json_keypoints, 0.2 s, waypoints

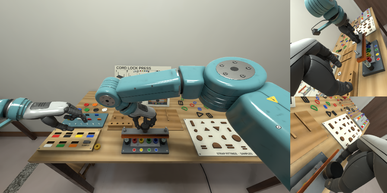R 466 -2 151, 0 0 -100, 17 -99 0, 26, tips 15 18 124, 16 73 125, 7 45 63. L 435 255 202, 15 -34 -93, -39 84 -37, 25, tips 15 -19 125, 16 -74 126, 6 -44 74. Base. Head 0 35. Camera 199 0 498, 81 0 -58, 0 -100 0
{"right": {"points": [465.4, -2.1, 271.1, 462.2, 20.9, 151.1, 469.8, -24.2, 151.0], "thumb": [15.0, 18.5, 124.4], "index": [16.2, 73.1, 125.1], "middle": [6.6, 45.2, 62.8]}, "left": {"points": [417.1, 295.3, 313.4, 426.4, 273.6, 193.7, 444.0, 235.5, 210.5], "thumb": [15.4, -18.8, 124.7], "index": [15.7, -74.4, 125.8], "middle": [6.3, -43.6, 74.3]}, "base": [0.0, 0.0, 0.000], "head": [-0.001, 0.619]}

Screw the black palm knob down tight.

{"right": {"points": [466.6, -2.3, 272.1, 452.0, 18.5, 152.2, 481.8, -21.8, 152.0], "thumb": [15.0, 14.5, 124.4], "index": [16.2, 77.1, 125.1], "middle": [6.6, 45.2, 63.8]}, "left": {"points": [416.9, 295.0, 313.8, 426.2, 273.2, 194.0, 443.7, 235.3, 210.7], "thumb": [15.5, -18.8, 124.7], "index": [15.7, -73.7, 125.8], "middle": [6.3, -43.8, 73.8]}, "head": [-0.002, 0.622]}
